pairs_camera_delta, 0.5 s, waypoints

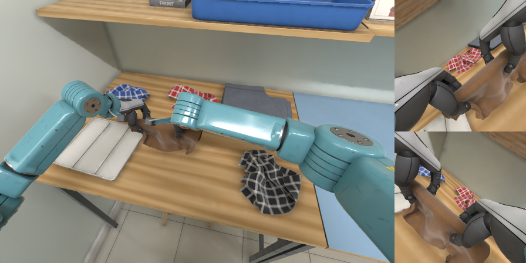R -60 -2 596, -17 63 76, 6 -76 64, 24, tips 15 27 125, 21 66 126, 4 65 125. L -183 -20 610, 17 67 72, -30 73 -61, 23, tips 16 -28 125, 21 -66 126, 4 -66 125. Base. Head 9 49. Camera 1324, 0 -66 -75

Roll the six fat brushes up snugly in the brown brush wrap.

R: position x=+0 y=+0 z=-1 grip=-3 thumb thumb_x=+0 thumb_y=+2 thumb_z=+0 index index_x=+0 index_y=-2 index_z=+0 middle middle_x=+0 middle_y=-1 middle_z=+0 | L: position x=+0 y=+0 z=-1 grip=-3 thumb thumb_x=+0 thumb_y=-2 thumb_z=+0 index index_x=+0 index_y=+1 index_z=+0 middle middle_x=+0 middle_y=+1 middle_z=-1 | base forward=+16 left=+0 turn_left=+0.8
